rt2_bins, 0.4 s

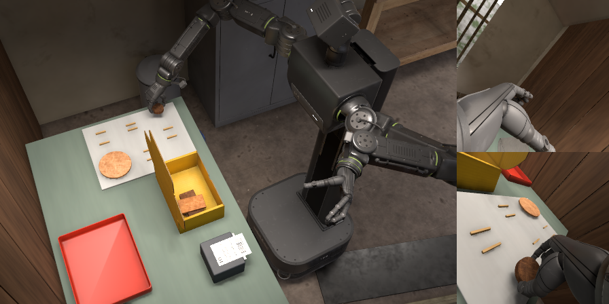R 527 -412 59, -2 0 -100, 98 21 -2, 28, tips 13 10 104, 13 64 105, 5 37 54, -8 34 49, -18 34 44. L 427 427 549, 99 -5 -11, -6 -100 -5, 81, tips 13 10 103, 18 -89 104, 3 -90 105, -11 -90 102, -24 -88 86. Base. Camera 902 820 1547, -29 -50 -82, -89 46 3

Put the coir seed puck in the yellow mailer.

0 136 198 147 127 126 141 213 128 128 128 128 128 128 128 128 128 128 129 127 128 129 127 128 128 128 128 128 128 0 128 128 128 128 128 128 128 128 128 128 128 128 128 128 128 128 128 128
